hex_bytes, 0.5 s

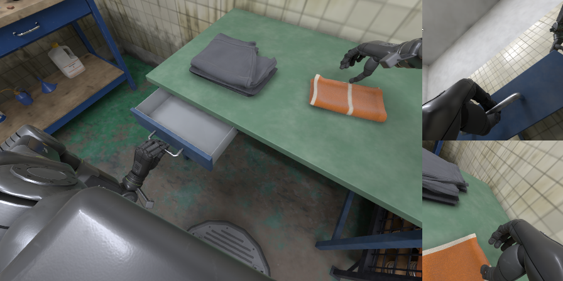R 433 408 500, -6 97 23, -24 -24 94, 40, tips 15 19 124, 21 74 126, 4 74 125, -12 75 121, -28 77 109. L -189 585 337, 58 21 79, -13 98 -17, 0, tips 16 -41 123, 22 -49 125, 7 -44 122, -12 -46 121, -27 -54 110. Base. Head 26 54. Camera 1325, -3 85 52, 100 3 0

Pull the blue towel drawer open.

80080080080080080094D8008008008008008008008008008008008008008008007FF81E76A8117ED7F4FFD7F380280B800800800800800800800800800800800800800800800800800
